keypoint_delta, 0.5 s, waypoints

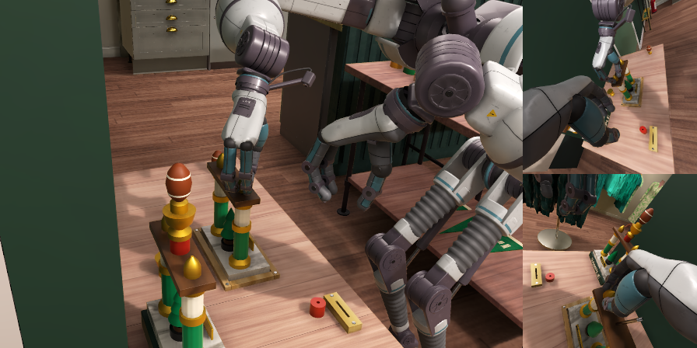R -5 479 873, 0 100 0, -36 0 -93, 15, tips 21 39 153, 34 73 154, 9 75 155. L 158 403 713, 0 100 0, 86 0 -51, 39, tips 22 -28 153, 33 -87 154, 9 -88 154. Base. Camera 698, 3 47 88, 100 -6 0

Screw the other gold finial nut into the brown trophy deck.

R500503500495501486503501515t500513496i499494498m500493497 L500500500496500502504500498t500500500i500500500m500500500 B500500500
